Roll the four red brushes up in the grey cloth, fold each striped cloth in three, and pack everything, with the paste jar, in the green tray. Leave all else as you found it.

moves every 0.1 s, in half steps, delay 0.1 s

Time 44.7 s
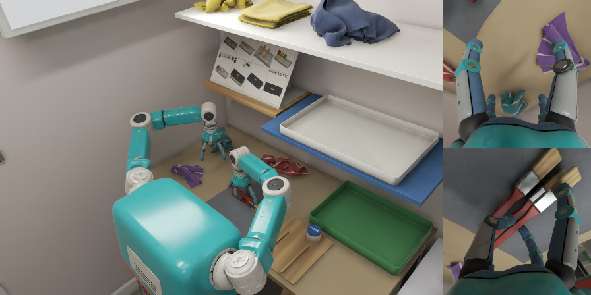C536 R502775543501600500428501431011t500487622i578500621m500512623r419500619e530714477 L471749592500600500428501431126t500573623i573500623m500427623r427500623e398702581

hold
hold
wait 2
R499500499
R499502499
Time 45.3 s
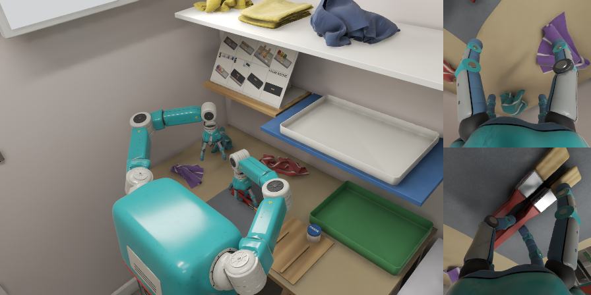C536 R502777543501600500428501431011t500487622i578500621m500512623r419500619e531715477 L471749592501600500428501431126t500573623i573500623m500427623r427500623e398702581

hold
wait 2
Rt500506497i499500500m500490495r502500501
Rt500501500i500500501m500499500r500500501
Rt500499500i500500501m500501500r501500500
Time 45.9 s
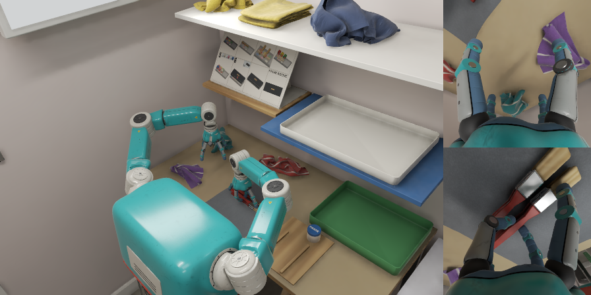C536 R502778543501600500428501431013t500487623i579500621m500513624r418500618e530715477 L471749592501600500428501431126t500573623i573500623m500427623r427500623e398702581

Rt500497500i499500500m500503500r501500500
Rt500496499i496500502m500503499
Ri495500502m500503499
Rt500499500i503500498m500503500r499500500
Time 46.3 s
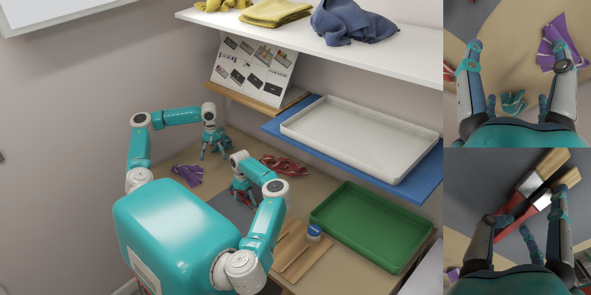C536 R502778543501600500428501431019t500483622i575500623m500516623r419500618e530715477 L471749592501600500428501431126t500573623i573500623m500427623r427500623e398702581

Ri505500497
Rt500501500i506500496
Ri505500496
Ri505500495
hold
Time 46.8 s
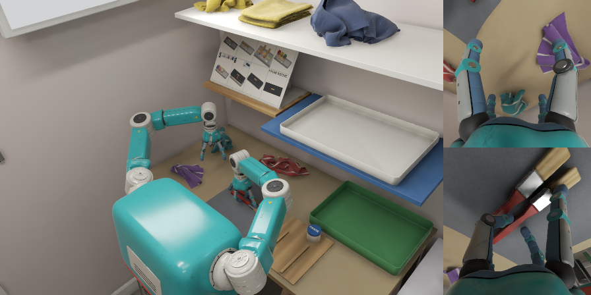C536 R502778543501600500428501431021t500483623i577500622m500517623r418500618e530715477 L471749592501600500428501431126t500573623i573500623m500427623r427500623e398702581

Ri504500496m500501500r499500499
Ri507500496r495500497
Rt500499501i510500495r491500494 Li501500499r499500499
Ri509500495r490500493 Li507500497r493500497
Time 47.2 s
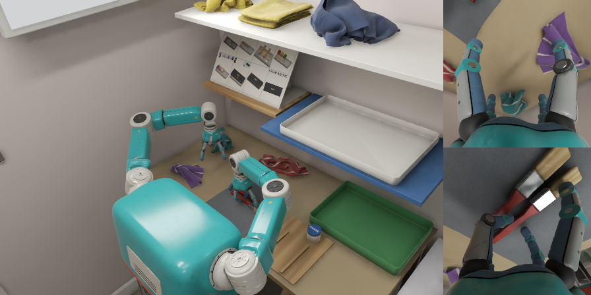C536 R502778543501600500428501431021t500483623i583500618m500518623r415500617e530715477 L471749592501600500428501431126t500573623i573500623m500427623r427500623e398702581

Ri508500494r491500494 Li514500493r486500493
Ri506500495r495500496 Li514500492r486500492
Ri505500496r497500498 Li513500491r487500491
Ri504500497 Li511500492r489500492
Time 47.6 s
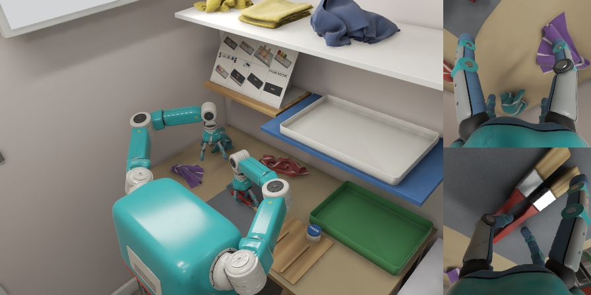C536 R502778543501600500428501431023t500482623i593500611m500518623r406500610e530715477 L471749592501600500428501431126t500573623i585500617m500427623r414500617e398702581

Rr499500499 Li508500494r492500494
Ri501500499r499500499 Li505500496r495500496
Li503500498r497500498
R499486499t500495500m500504500r497500497 L503500497500498500500t500492500m500509500
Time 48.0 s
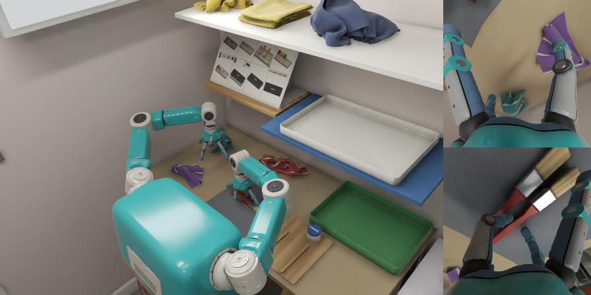C536 R502778543501600500428501431023t500482623i596500609m500518623r406500610e531715477 L471749592501600500428501431126t500573623i595500610m500427623r405500610e398702581

R499466499 L514506495500492500500t500488500m500512500
R509452497500504500500m500504500 L526512492500484500500t500489500m500511500
R523448495500512500500 L534518489500476500500t500491499m500510499
R538460494500520500500 L540520487501472499500t500494500m500511500
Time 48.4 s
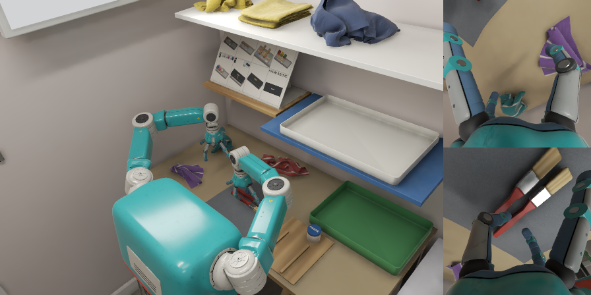C536 R503771543501600501426501433031t500477624i596500609m500522623r405500610e533710476 L475752591500600500434500425108t500561623i596500608m500440623r404500608e403703582

R552482494500526500500 L541520485501472499500t500495500m500511500
R560498493500530500500 L543520487500472500500t500495500m500512500
R562502493500532500500 L543522487500472500500t500493500m500512500
R560500493500530500500 L541522485500472500500t500492500m500512500
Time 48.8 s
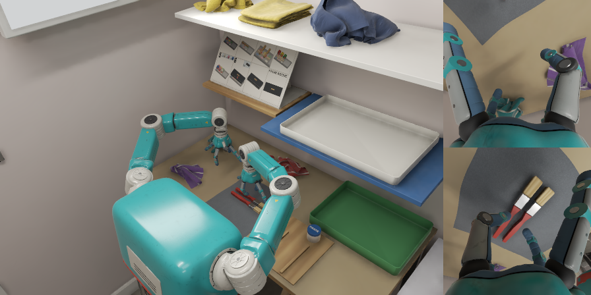C536 R515768541500600501414501449032t500477623i596500609m500523623r405500610e539709473 L484757588500600500452500412087t500553623i596500609m500453623r404500608e412706582

R560500493500530500500 L540520487500472500500t500492500m500512500
R560502493500530500500 L541520488501474499500t500492500m500512500
R560502493500530500500 L543520487501474499500t500493500m500512500
R560500493500530500500 L541524485500472500500t500489500m500512500
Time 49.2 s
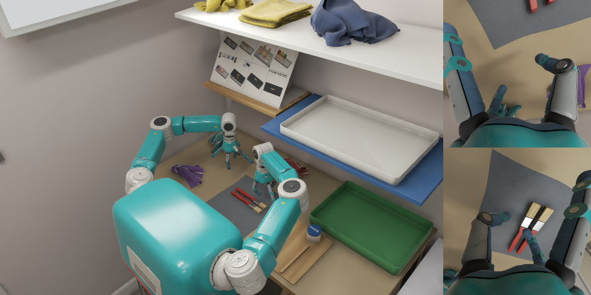C536 R528768540500600501404500471032t500477623i596500609m500523623r405500610e545710469 L494762586500600501471501404064t500543623i596500609m500467623r404500608e421709581

R560500493501530499500 L541528485500472500500t500488500m500506500
R554510493500528500500 L538534485500474500500t500488500m500506500
R547522494500526500500 L533540485500480500500t500488500
R533528496500520500500 L524542488501486499500t500494498i499500501m500512496r501500501
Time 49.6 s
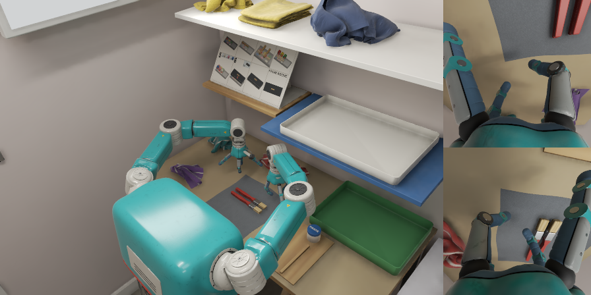C536 R541771539500600501400500492032t500477623i596500609m500523623r405500610e548711467 L503770583500600500491500400041t500530623i596500609m500476624r404500608e430714579

R521526496500514500500 L516532490500490497500t500497500i500500499m500501500r500500499
R510520496499508499500 L509516492t500498500i500500499r500500499
R503506497500504497500 L503504497500498500500i501500499r499500499
Lt500498500
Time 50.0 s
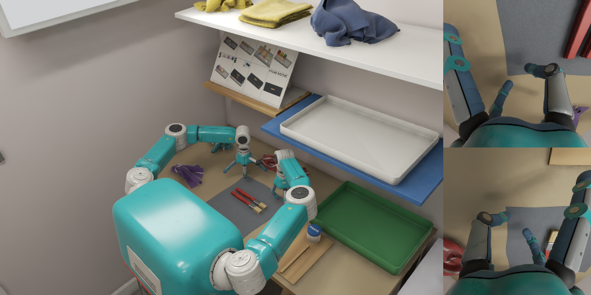C536 R545776538501600500400501502032t500477623i596500609m500523623r405500610e549714466 L506776581501600500497500400032t500524623i595500609m500479623r405500609e433716578

Lm500499500
hold
R499500499 L499500499
R497502500 L499502499
R499508501 L500508497
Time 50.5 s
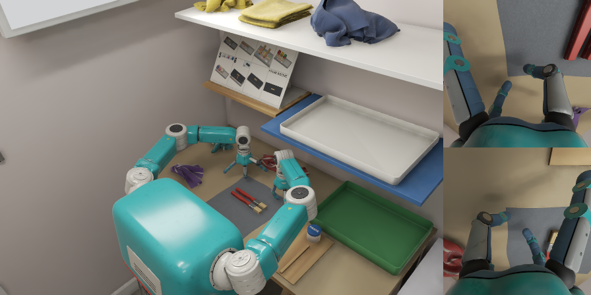C536 R545776538501600501400501502032t500477623i596500609m500523623r405500610e549714466 L506777581500600500498500400032t500523623i597500608m500478623r403500608e433717578

R499512501 L500510497
R500512500 L500512497
R500510500 L500510497
R499508499 L500508497
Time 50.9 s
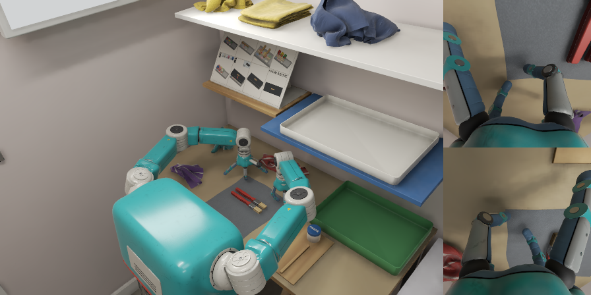C536 R545779539501600501400501502032t500477623i596500609m500523623r405500610e548716467 L506779581500600500498500400032t500523623i597500608m500478623r403500608e433718578

R497506500 L500504500
L500502500
hold
hold
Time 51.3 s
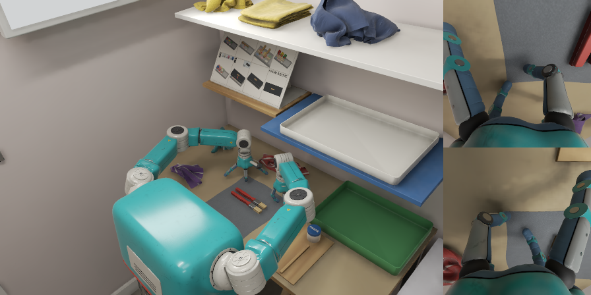C536 R545781539501600500400501502032t500477623i596500609m500523623r405500610e548717467 L507781581500600500498500400032t500523623i597500608m500478623r403500608e434719578

R499498499
L499496499
L499498499
R500500500 L499500499
L499502499
R499500499
hold
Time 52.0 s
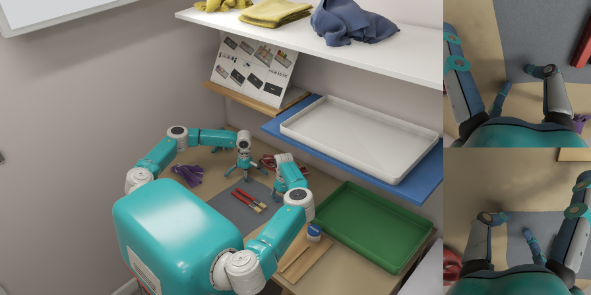C536 R545781539501600501400501502032t500477623i596500609m500523623r405500610e548717467 L507781581500600500498500400032t500523623i597500608m500477623r403500608e434719578

Rt500500499
hold
Rt500505500m500495500r498500498 Lt500495500m500505500
R496500499t500504500 L499498496
R496500499t500504500 L499500493t500495500
R496500499500500500500t500505500m500495500 L499500493t500495500m500506500
R496500499m500495500r498500498 L499500493t500495500m500502499
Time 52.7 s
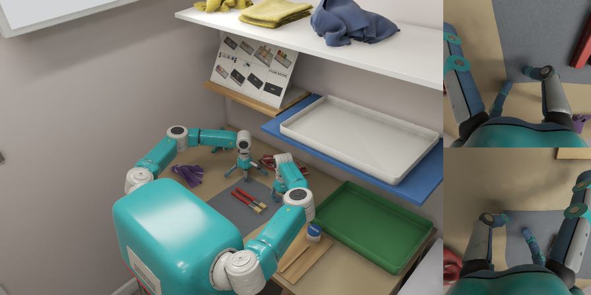C536 R544781539501600501400501502025t500482623i596500609m500520623r406500610e548717467 L507781580500600501498501400025t500517623i597500608m500479624r403500608e434719578

R494500500t500504500m500495500 L497500491t500495500
R494500500t500505500m500494500 L497502491t500495500m500501499
R493502498t500505500m500494500 L499500493t500495500
Rt500505500m500494500 L500500494t500495500
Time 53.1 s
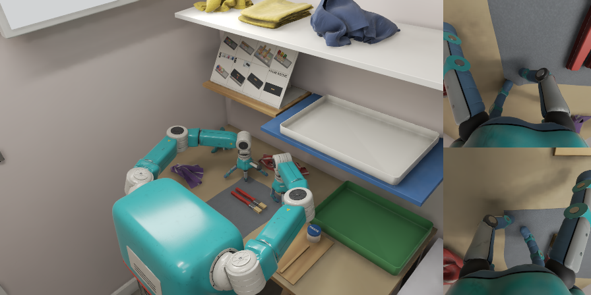C536 R543781539500600501400500502014t500487623i596500609m500515623r406500611e548717467 L506781579500600501498501400019t500511623i597500608m500479623r403500608e433719578

R496502499t500505500m500494500 L500500494t500495500
R494502500t500505500m500498500 L500500494t500495500
R496502499t500505500 L500500494t500495500
R496502499t500506499 L499500496t500494500
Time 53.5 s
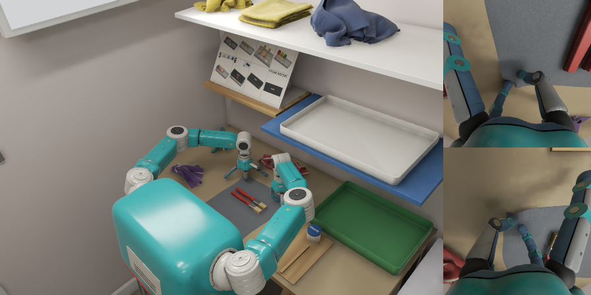C536 R542781539501600501400501502006t500492624i596500609m500511624r406500611e548717467 L506781577500600500498500400013t500506624i597500608m500480623r403500608e434719578

Rt500505497m500493496r498500498 Lt500494500
Rt500511493i496500503m500483491r500500499 Lt500497498i499500501m500505498r501500501
Rt500514490i495500504m500476485r503500502 Lt500490493i496500503m500515494r504500503
Rt500513490i495500504m500479485r505500504 Lt500485489i495500504m500523488r505500504
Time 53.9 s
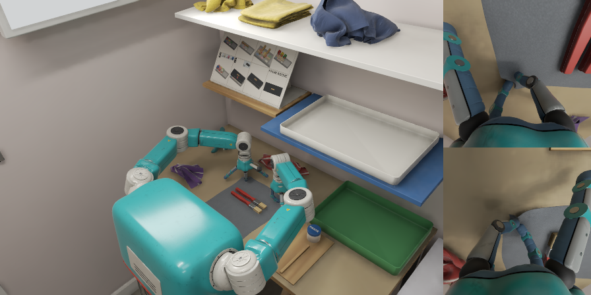C536 R542781539501600501400501502000t500497621i594500610m500506621r408500612e547717467 L506781577500600500497500400005t500500623i596500608m500483622r404500608e433719578

Rt500513491i495500504r504500503 Lt500486490i495500504m500521488r505500504
Ri495500504m500480486r503500502 Li495500504r505500504
Ri494500504 Li495500504r505500504
Ri494500504 Li494500504r506500504
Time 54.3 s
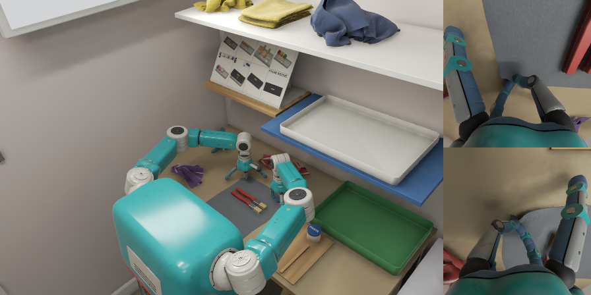C536 R542781539501600501400501502000t500497621i588500615m500505621r415500618e547717467 L506782577500600500498500400000t500498621i590500613m500486621r410500613e433719578

R499494499i494500504r499500499 L499494499i494500504r506500504
R497486497i494500503 L497486497i494500504r506500504e500486500
R494476494i494500503 L496476496i494500503r506500503
R492470491i495500503r497500498 L493470493i494500503r506500503
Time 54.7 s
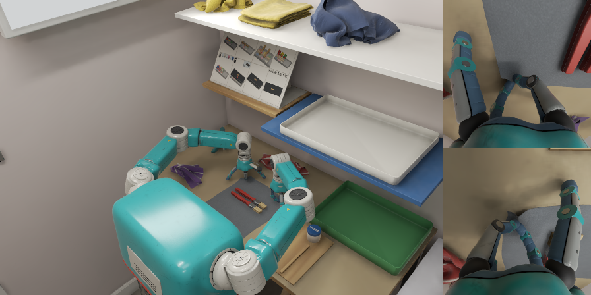C536 R542780539501600501400501502000t500497621i581500619m500505621r419500620e548715467 L506780577500600500498500400000t500498621i584500618m500486621r416500618e433717578

R490470490i495500502 L490468490i494500503r506500503
R487468490 L487468490i495500503r505500503
R485470487 L485470487
R485472484 L482472484
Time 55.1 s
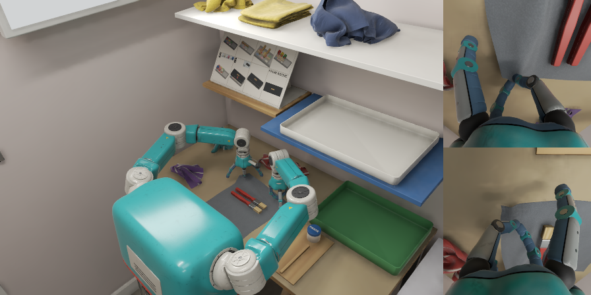C536 R539774537501600501400501502000t500497621i575500622m500505621r418500620e550711465 L504774575500600500498500400000t500498621i577500621m500486621r423500621e430714579

R482476481t500510493i498500501m500484489r499500499 L482476481
R478480480t500503497i495500502m500493496r501500501 L479480478
R478482480t500499500i498500501m500500499r498500499 L478484480
R482484481i505500498r494500496 L481486483
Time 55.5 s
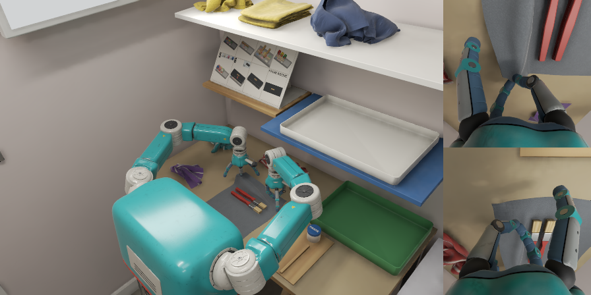C536 R535769533501600501400501502000t500496622i572500623m500505621r420500621e553708463 L500770571501600500498500400000t500498621i575500622m500486621r425500622e427711580

R486488486t500500499i510500496r493500495 L483488486
R489492488t500499501i523500486m500502502r486500489 L487490490
R490494493t500501501m500501502 L493492493
Rt500501501m500500502
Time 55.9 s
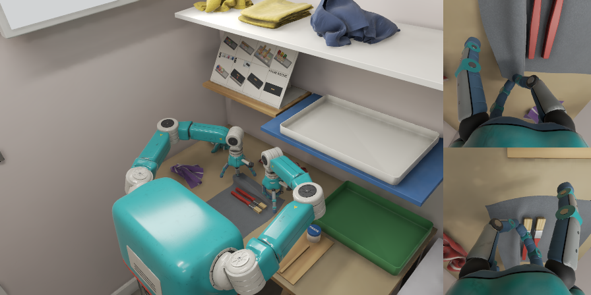C536 R532767530501600501400501502000t500494622i588500615m500507622r412500616e554706461 L497768568501600500498500400000t500498621i575500622m500486621r425500622e425710581

Rm500497501
Rm500497500 L499498499
Rt500506496i499500500m500491494r498500498
R503498503500498500500t500504497i499500500m500494495
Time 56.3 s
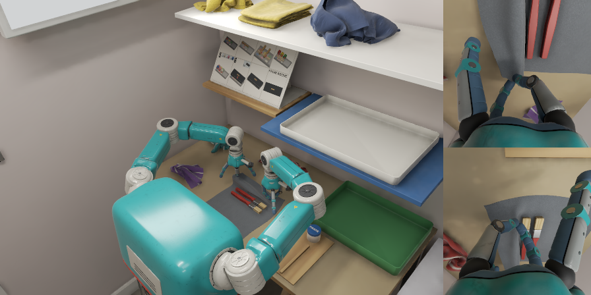C536 R532767530501600501400501502000t500495623i595500609m500506623r407500611e554706461 L497767568500600500498500400000t500498621i575500622m500486621r425500622e425710581

R507502510500492500500t500492500i500500499m500507499r498500498
R512504519500486500500t500480501i502500499m500520501r498500498
R516506529500480500500t500478501i501500500m500523501
R518510533500478500500t500484500i501500500r498500498
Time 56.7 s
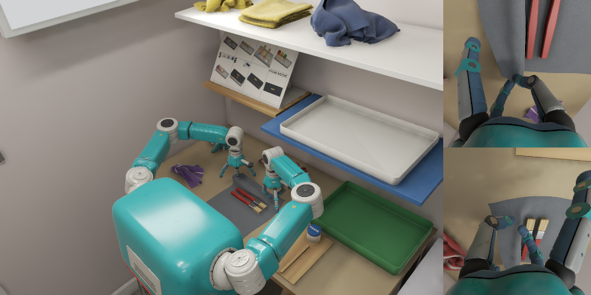C536 R535769534500600500400500492027t500479623i597500608m500519623r408500612e551708464 L497768568500600500498500400000t500498621i575500622m500486621r425500622e425710581

R518516530501480499500t500492500m500509500r496500496
R515522522501486499500
R507532510
R500536503500498500500
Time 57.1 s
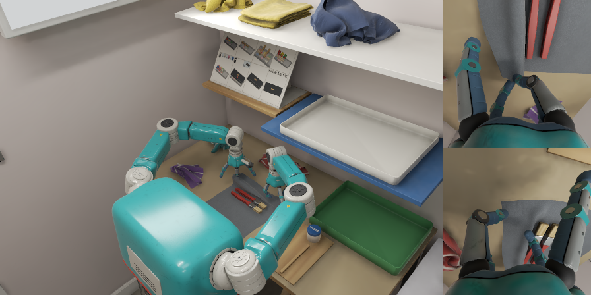C536 R538774539501600501402501482043t500472623i596500609m500528623r408500612e547713468 L497768568500600500498500400000t500498621i575500622m500486621r425500622e425710581

R500532500
R499524499
R499518499
R499510499
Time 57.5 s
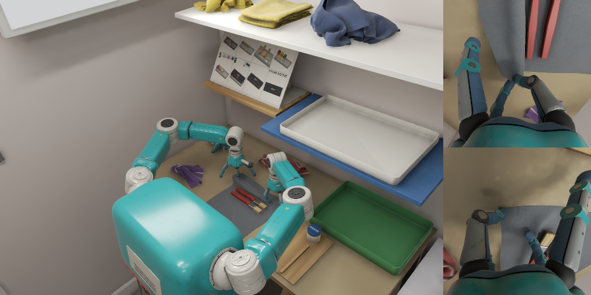C536 R538781539500600500402500481043t500471623i596500609m500528623r408500612e546716468 L497768568500600500498500400000t500498621i575500622m500486621r425500622e425710581

hold
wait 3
R499500499t500505500m500496500
R496500499
hold
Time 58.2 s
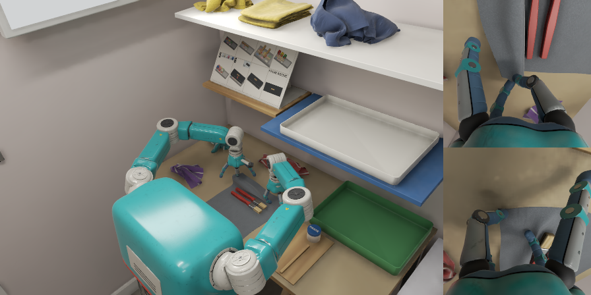C536 R538781539501600501402501481041t500472624i596500609m500527623r408500612e547716468 L497768568500600500498500400000t500498621i575500622m500486621r425500622e425710581

R493502498t500500499m500496500
R490502498m500496500
R489502497m500496500
R492502497t500501500m500496501
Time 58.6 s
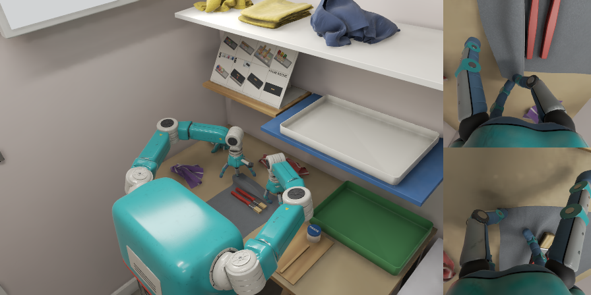C536 R537781539501600501402501482038t500470623i596500609m500522623r408500612e546716468 L497768568500600500498500400000t500498621i575500622m500486621r425500622e425710581

R493502498t500501500m500496501
R493502498m500496501
R493504498t500501500m500495500
R493504498m500495500
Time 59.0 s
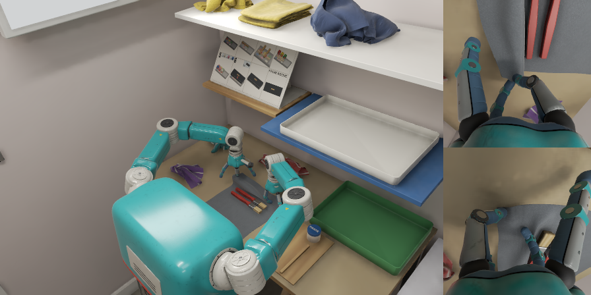C536 R536781539501600501402501481035t500469624i596500609m500518623r408500612e546716468 L497767568500600500498500400000t500498621i575500622m500486621r425500622e425710581

R493504498m500495500
R494504497m500495500
R494506497t500502499m500495500
R494506497m500494500
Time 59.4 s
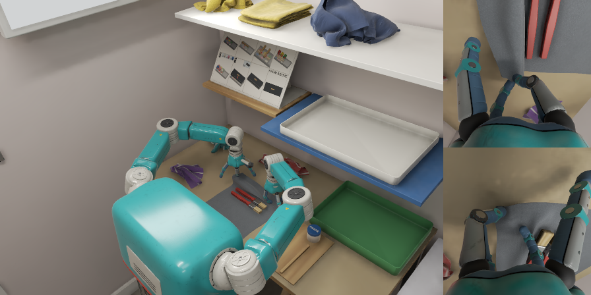C536 R535781539501600501402501481033t500467624i596500609m500513623r408500612e547716468 L497768568500600500498500400000t500498621i575500622m500486621r425500622e425710581

R494506497t500507498m500494497
Rt500515495i498500501m500483490r498500498
Rt500523491i496500504m500474481r501500501
Rt500522490i494500505m500477481r503500503
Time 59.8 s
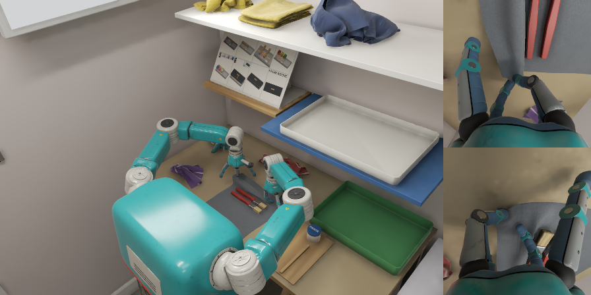C536 R535782539501600501402501481003t500481619i593500612m500497615r409500613e547716468 L497768568500600500498500400000t500498621i575500622m500486621r425500622e425710581

Rt500514494i494500504m500486489r504500503
Rt500496503i504500496m500509507r495500495
Rt500504499i503500497m500498500r496500497
Rt500513494i497500502m500488491r501500500
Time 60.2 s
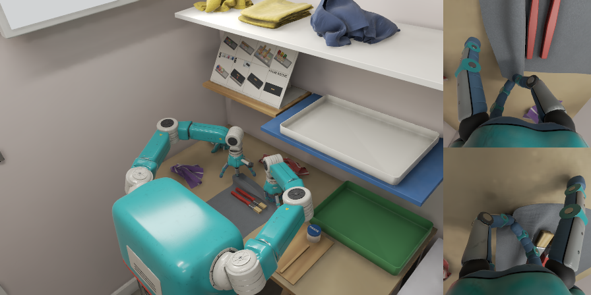C536 R535782539501600501402501481000t500484619i592500612m500497616r408500612e547717468 L497767568500600500498500400000t500498621i575500622m500486621r425500622e425710581

Rt500515493m500483487r505500504
Rt500515493m500482487
Rt500516492i494500504m500481486r506500504
R499494499t500517491i494500503m500480484r506500504
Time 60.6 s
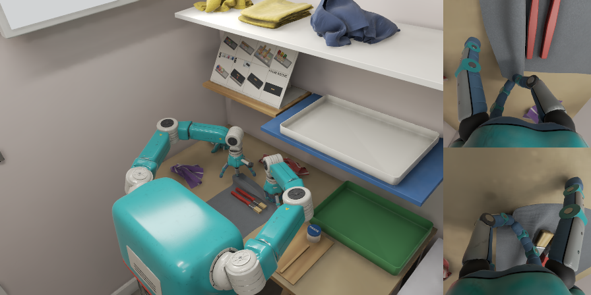C536 R535782539501600501402501481000t500485621i586500616m500496617r413500616e547716468 L497767568500600500498500400000t500498621i575500622m500486621r425500622e425710581

R500490497t500518490i494500503m500479483
R501484496i494500503m500479482r504500503
R500480494t500518489i495500503m500478482
R499478493r501500500
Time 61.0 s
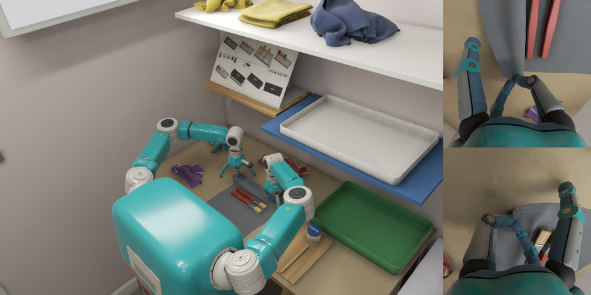C536 R535779538501600501402501481000t500485622i579500620m500495618r418500619e548715467 L497768568500600500498500400000t500498621i575500622m500486621r425500622e425710581

R497478491t500519488i497500502m500478481r498500498
R497480489
R496480487t500517489m500481483
R493482487t500499502i520500487m500508508r484500488
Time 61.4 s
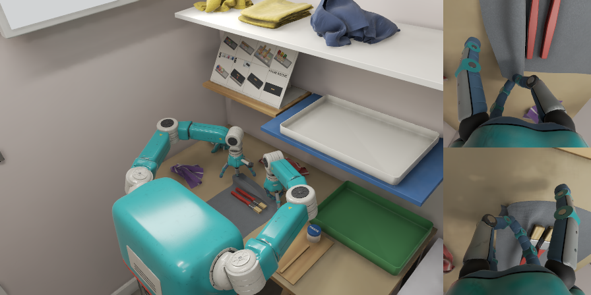C536 R534775536501600501402501481000t500486622i576500622m500492618r420500620e550712466 L497768568500600500498500400000t500498621i575500622m500486621r425500622e425710581

R492482489t500501502m500506507
R492482489t500503501m500510504
R490484487t500506500
R490486487t500507499
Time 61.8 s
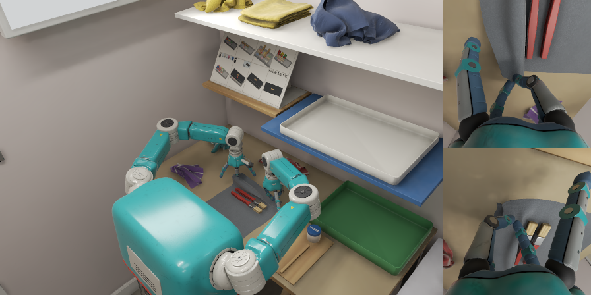C536 R533772534501600501402501481000t500488624i595500610m500500623r407500611e552710464 L497768568500600500498500400000t500498621i575500622m500486621r425500622e425710581

R492490491t500507500
Rt500506500
Rt500505499m500498499
Rt500507495m500488493
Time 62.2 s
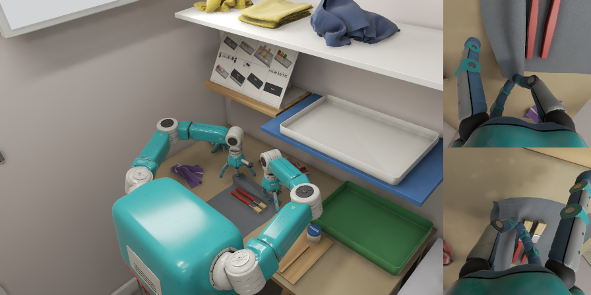C536 R532771533501600501402501481000t500494624i596500609m500504624r406500611e552709463 L497768568500600500498500400000t500498621i575500622m500486621r425500622e425710581

R503496503500496500500t500502496m500494495
R505496509500490500500t500490499m500509498r497500497
R510496513500482500500t500482500m500522500
R514496517500476500500t500485500m500523501
